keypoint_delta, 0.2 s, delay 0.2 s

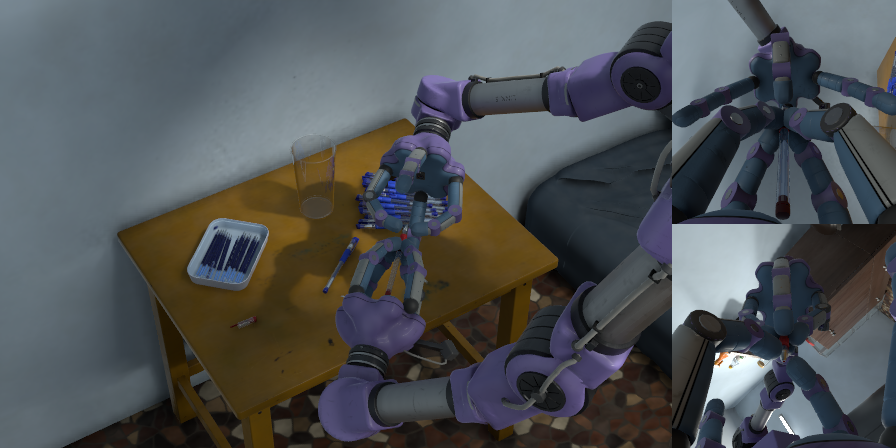R 73 1188 1265, -26 22 -94, 96 1 -27, 13, tips 0 -16 163, 120 0 176, 1 16 163, -120 0 176. L 64 1197 1231, 28 -24 93, 66 75 0, 3, tips 0 11 178, 10 0 178, 0 -12 177, -12 0 178. Camera 1420, -2 68 73, 100 3 0

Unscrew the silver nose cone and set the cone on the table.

R500501500500514504500482497t500500500i524500484m499500500r476500484 L500500500497497500503504500t500473480i459500464m501538470r539502468
